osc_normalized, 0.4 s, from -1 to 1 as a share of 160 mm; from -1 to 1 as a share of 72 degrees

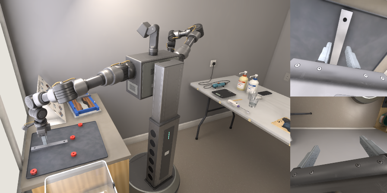R 364 -504 300, 0 0 -100, 0 100 0, 110. L 172 755 56, -1 0 -100, 97 -26 -1, 38. Base. Camera -939 873 869, 69 -57 -45, -62 -78 4

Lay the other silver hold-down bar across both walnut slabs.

[0.000, 0.000, 0.000, 0.000, 0.000, 0.000, -1.00, -0.003, 0.007, -0.186, -0.001, 0.000, -0.003, 0.99, 0.000, 0.000, 0.000]
